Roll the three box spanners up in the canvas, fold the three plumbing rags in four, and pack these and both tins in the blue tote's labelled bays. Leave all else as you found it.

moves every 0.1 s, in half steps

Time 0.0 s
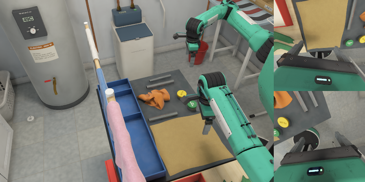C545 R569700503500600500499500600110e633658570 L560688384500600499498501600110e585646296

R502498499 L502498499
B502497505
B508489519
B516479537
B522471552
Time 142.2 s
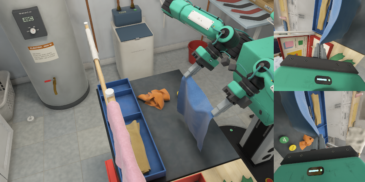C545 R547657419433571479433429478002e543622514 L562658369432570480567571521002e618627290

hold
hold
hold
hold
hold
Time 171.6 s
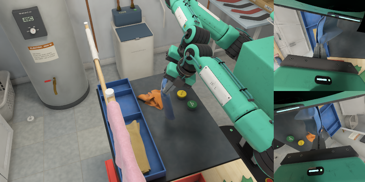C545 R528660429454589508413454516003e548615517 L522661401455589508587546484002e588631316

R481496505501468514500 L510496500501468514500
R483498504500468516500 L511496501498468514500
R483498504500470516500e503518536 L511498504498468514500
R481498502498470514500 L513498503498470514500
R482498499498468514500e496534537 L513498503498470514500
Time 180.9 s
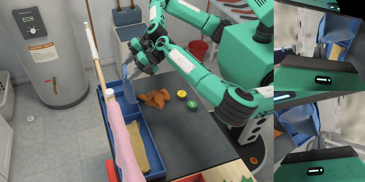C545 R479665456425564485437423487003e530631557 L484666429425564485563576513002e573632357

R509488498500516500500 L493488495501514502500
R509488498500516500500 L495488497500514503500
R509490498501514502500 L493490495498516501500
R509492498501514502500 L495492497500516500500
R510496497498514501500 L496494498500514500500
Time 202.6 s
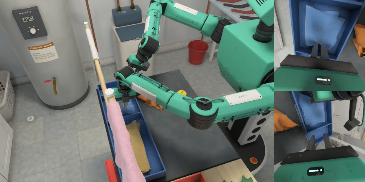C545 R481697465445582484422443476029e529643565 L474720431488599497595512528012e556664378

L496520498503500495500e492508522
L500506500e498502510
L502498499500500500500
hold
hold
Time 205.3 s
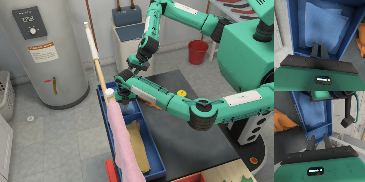C545 R481696465445582484422443476029e528643565 L474721429486599496595514528012e557666377

L527442496494500521500
L535448495491500528505
L540450496491500530500e523464448
L542450497493500529504e522460457
L543450496493500529500
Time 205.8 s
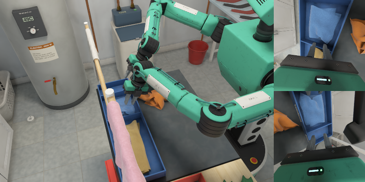C545 R482696465445582484422443476029e529643565 L483707429462592489588540526026e562656364

L543452496491498528500
L534462498494498521500
L520476499496500514500
L509490498
L504496499498500501503
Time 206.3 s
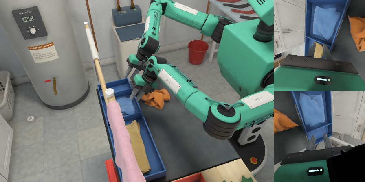C545 R482696465445582484422443476029e528643565 L489700428449585485581553525026e566650358

L504498499500500500500
hold
hold
L502498499
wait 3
R500494500498500504500 L502494499498500504500
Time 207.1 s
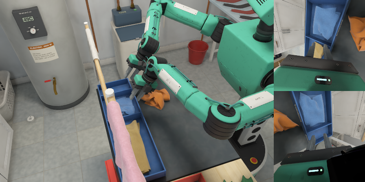C545 R482696465445582484422443476029e528643565 L489700428449585485581553525029e566650358

R497490503498500510500 L499490498498500510500
R491486505495500519500 L496482495494500521500
R487480506493500526500 L494476492493500529500
R485478510491500530500 L493474495492500532500
R485476510491500530500 L492474493491500533500
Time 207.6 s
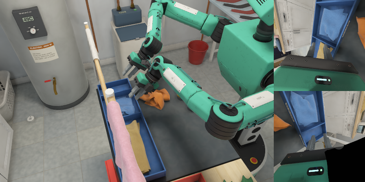C545 R478693467431569480434428480029e530644569 L487696428434572481569569521029e567648357

R486476508491500530500 L494472492490500532500e503488500
R485474507491500530500 L494472492490498532500e501490502
R485476507491500530500 L495472494491500533500e500496503
R486476508491500530500 L495474494491500533500e500498500
R486476508491500530500 L492472491491500533500e500498503
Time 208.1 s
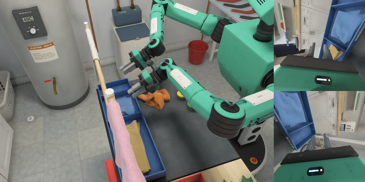C545 R474687469415546475456411487029e532648574 L485689426416547475545588514029e568646356

R487474506492500532500 L492472493490500532500
R485474504492500532500 L492472493490500532500
R485472504491498530500 L492470493491498533500
R485474504491498530500e501520507 L494470492491498533500
R485474504491500533500e497516500 L492470493492500532500
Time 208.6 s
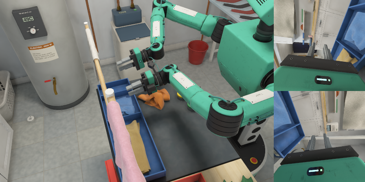C545 R469680471406518471482402494029e533654577 L482682424406518471517598505029e567646358

R487474503491500533500e496524498 L491472492491500533500
R488472502491500533500e495530497 L491472492491500533500
R487472503491500533500e495526497 L489472493490500532500
R487470500491500533500 L489472493490500532500
R487472500491500533500 L491472492491500533500
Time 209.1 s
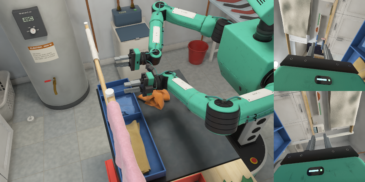C545 R465673472405487471512401503029e532660577 L479674423405487471488599496029e566647360

R487472497491500533500 L491472492491500533500e491506515
R489474499491500533500 L491472492491500533500e489506519
R489474499491500533500 L491472495491500533500e489506519
R489472499491498533500 L491474492491498533500
R489472499491498533500 L491472492491498533500
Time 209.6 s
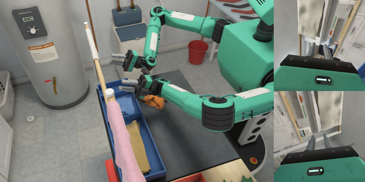C545 R461667472414457474541410512029e529666574 L476668421414457474458590488029e564648364

R489472499491500533500 L491472492491500530500
R492476499491500530500e486512473 L494474492491500530500e497508505
R496480498493500523500 L496480495493500523500e492516512
R499486498494500515500 L497488497497500515500e493518508
R500494500498500507500 L500492497499500508500e497514503
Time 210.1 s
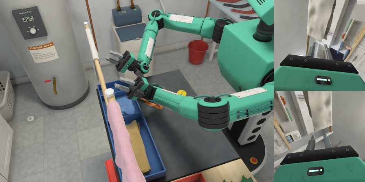C545 R458662472426436478561423518029e527669569 L473662420426436478439577482029e562651367

R503496500
hold
hold
hold
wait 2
R502498496
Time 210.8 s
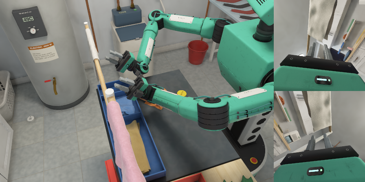C545 R458661472427436478562423518029e527669569 L473662420427435478438576482029e562652367

hold
hold
hold
R499496496498500504500 L500496497500500503500
R492492491498500507500 L493492495498500507500
R483490483496500511500 L481488489496500511500e494524505
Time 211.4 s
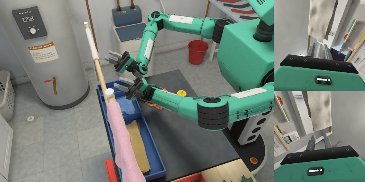C545 R457661471428434478564425519029e526669567 L472661420428434478436575481029e561652367

R477486478495500517500 L473484486494500515500e494536502
R473486473495500519500 L471482483495498517500e492534509
R474486474495500517500 L473482486497500518500e489524519
R483488483497500513500 L481484492496500514500
R491492489499500508500 L489490496496500508500
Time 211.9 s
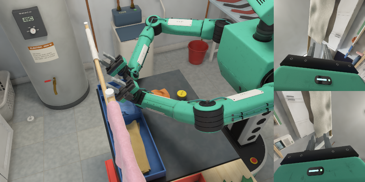C545 R450658465438423481573436522029e522671556 L465658417439423481427564478029e559658370

R498496494498500504500
hold
hold
R504496499
hold
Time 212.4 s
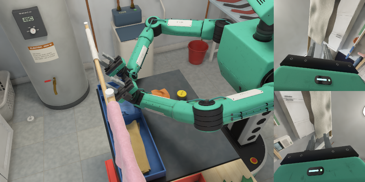C545 R450658465440422482574437522029e521672555 L464657416440422482426563478029e559658370

R500496500501500502500 L500496497500500503500
R497494500500500503500 L499496496
R494494499498500504500 L497496497500500503500
R493492498499500506500 L496496495498500504500
R492492499499500506500 L495494497499500506500
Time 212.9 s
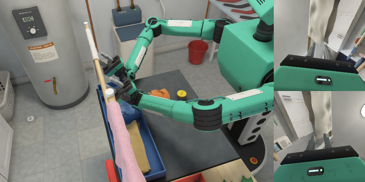C545 R447657465442420482577440522029e521672553 L463656416442420482424561477029e559659371

R493492501498500504500 L495494497499500506500
R496488501498500504500 L497492497498500507500
R499486498499500506500 L499488496498500507500
R500484497498500507500 L500486497499500506500
R502484499498500507500 L500486497498500504500
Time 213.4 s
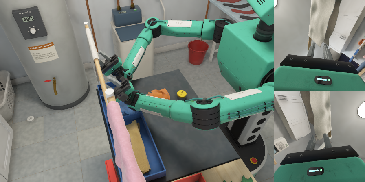C545 R446654465446417484579444524029e520672551 L461654415446417483421556476029e558660373

R500484497499500506500 L500488497497500505500
R497484497499500506500 L499486496498500507500
R496486495498500507500 L497488497498500507500
R496488495498500507500 L497488497499500506500
R496490498499500506500 L499490498499500506500
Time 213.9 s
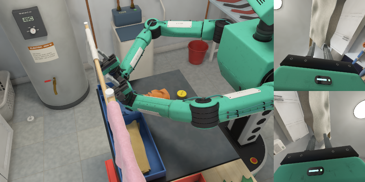C545 R444651464451414485582449524029e520672548 L460651415451414485418551475029e558660375

R499492498498500504500 L500490500
L502494499500500503500
hold
hold
R502498499501500502497
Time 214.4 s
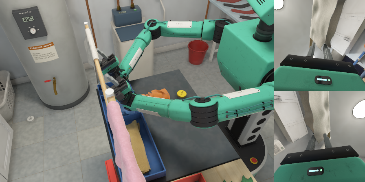C545 R444651464452413486583450525028e519672547 L460651415452413485417550475029e557661376

hold
hold
R504496499
hold
hold
R503498497500500500503 L505496496
